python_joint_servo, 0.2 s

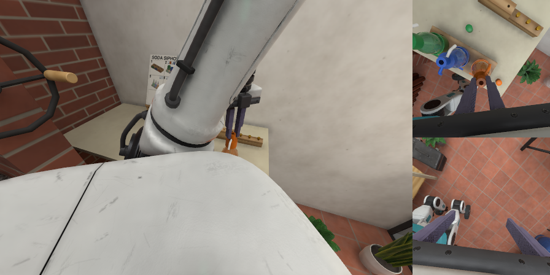R joints 18 109 14 128 -55 102 -138, 264 -352 298, 0 0 -100, 0 -100 0, 128. L joints 152 -9 117 124 36 56 -163, 257 463 231, 0 0 -100, 99 14 0, 23. Torso joints 311. Base. Head 79 38. Camera 86 84 533, 15 77 -62, 98 -19 0
right.servo_j([0.314, 1.900, 0.244, 2.241, -0.957, 1.786, -2.415])
right.gripper.move(0.128)
left.servo_j([2.644, -0.163, 2.042, 2.157, 0.629, 0.978, -2.843])
left.gripper.move(0.023)
torso.move(0.311)
base.move(0.000, 0.000, 0.000)
head.move(1.380, 0.669)

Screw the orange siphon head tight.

left.servo_j([2.645, -0.165, 2.043, 2.159, 0.629, 0.978, -2.843])
left.gripper.move(0.037)
